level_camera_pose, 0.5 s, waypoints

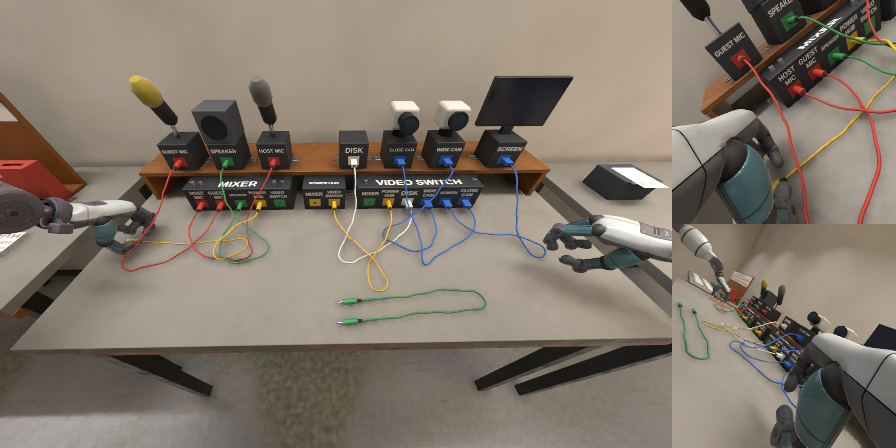R 503 414 318, -40 87 30, -69 -50 52, 10, tips 24 37 134, 26 80 135, 9 54 93. L -541 472 406, 0 100 1, -21 1 -98, 12, tips 24 -36 133, 26 -81 135, 9 -55 93. Base. Head 0 45. Camera 479, 0 71 71, 100 0 0
R626603329460587530431450552010t500500500i500500500m500500500 L365618352500600501479501402012t500500500i500500500m500500500 B500500500 E500500

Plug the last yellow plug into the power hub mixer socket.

L365621352500600501479501402008t500496500i500503500
